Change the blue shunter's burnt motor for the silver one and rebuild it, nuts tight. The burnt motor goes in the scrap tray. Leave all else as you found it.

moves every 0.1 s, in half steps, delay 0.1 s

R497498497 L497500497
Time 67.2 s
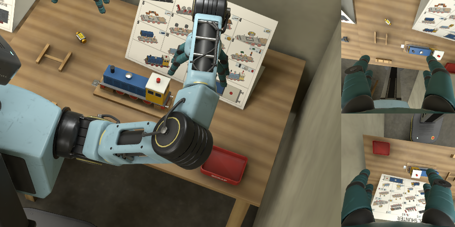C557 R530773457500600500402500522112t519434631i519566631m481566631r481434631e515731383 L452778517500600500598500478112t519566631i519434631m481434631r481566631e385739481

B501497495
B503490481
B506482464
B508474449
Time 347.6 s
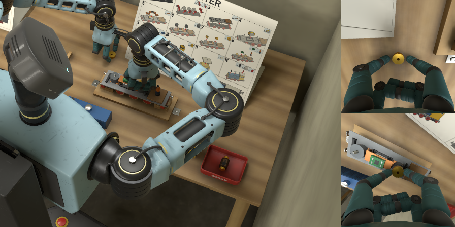C557 R495839490500600500600500509025t518479630i519520632m481481581r481512604e544779431 L465858537500600500465500406032t519524631i519476631m481519581r481488604e396776515

Rt500501500i500500499
Rt500503501i500496499
Rt500503501
hold
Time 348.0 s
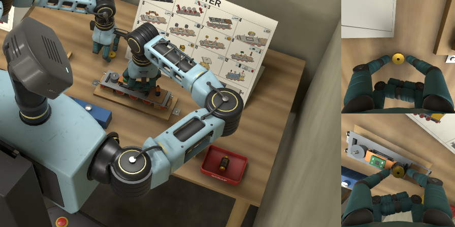C557 R495839490500600500600500509032t518476631i519525632m481481581r481512604e544780431 L465858537500600500465500406032t519524631i519476631m481519581r481488604e396776516

hold
hold
R505496498500466500500
R511494500500430500500
R516490504500394500500
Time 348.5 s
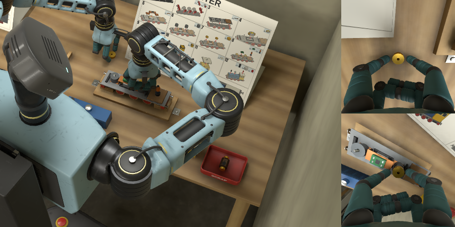C557 R495839490500600500597500524029t518478631i519523631m481481581r481512604e544780431 L465858537500600500465500406032t519524631i519476631m481519581r481488604e396776515

R519490507500372500500
R517488511500360500500e499488502
R515490517500356500500
R510492519500354500500
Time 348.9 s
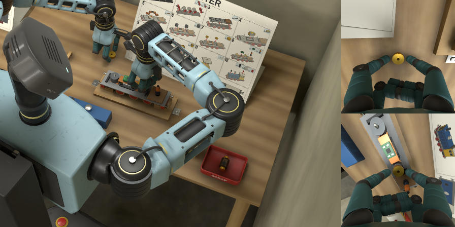C557 R498837492500600500555500583029t518478631i519523631m481481581r481512604e544778431 L465858537500600500465500406032t519524631i519476631m481519581r481488604e396776515

R505496519500354500500
R501498520500354500500
R496500520500352500500e485500518
R493500519500352500500e485498518
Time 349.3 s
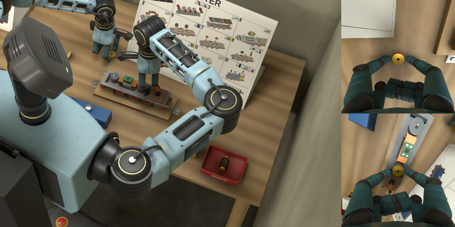C557 R499837495500600500477501597029t518478631i519523631m481481581r481512604e542778433 L465858537500600500465500406032t519524631i519476631m481519581r481488604e396776515

R489498517500352500500e485498516
R483498515500354500500e485496516
R480498512500354500500e482496519
R478500506500354500500e486496514
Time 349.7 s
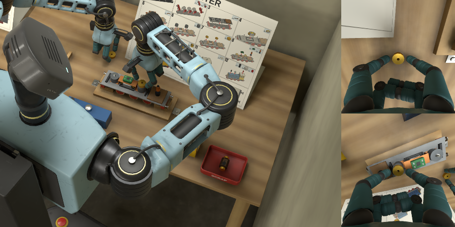C557 R496837498500600500413500549029t518478631i519523631m481481581r481512604e540778435 L465858537500600500465500406032t519524631i519476631m481519581r481488604e396776516

R478498502500352500500
R477500498500352500500
R477498493500352500500
R478498489500354500500
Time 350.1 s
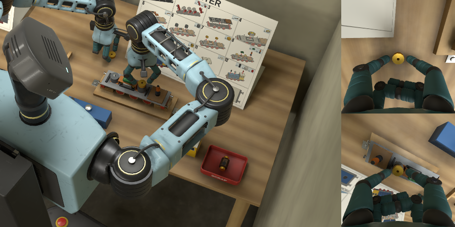C557 R493837499500600500405500469029t518478631i519523631m481481581r481512604e538778437 L465858537500600500465500406032t519524631i519476631m481519581r481488604e396776516

R481500484500354500500e500496500
R484502481499354502500
R487504478499352502500
R494506476500352500500
